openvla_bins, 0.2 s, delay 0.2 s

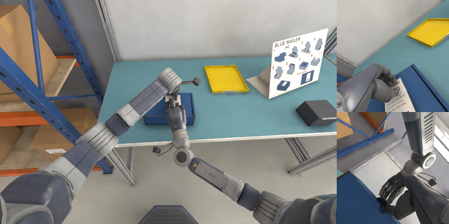R 13 -22 683, -2 -48 88, -23 -85 -47, 29, tips 16 22 124, 23 67 125, 6 66 125, -10 40 62, -22 39 56. L 35 -80 750, 8 59 81, 0 81 -59, 10, tips 15 -34 125, 21 -59 125, 4 -59 125, -12 -60 122, -28 -62 109. Base. Head 0 52. Camera 1535, 0 -62 -79

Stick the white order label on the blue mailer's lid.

128 128 128 128 128 128 82 128 130 128 128 128 128 128 128 128 128 128 129 129 128 129 128 128 128 128 128 128 32 128 128 128 128 128 128 128 127 128 128 128 128 128 128 128 128 128 128 128 128
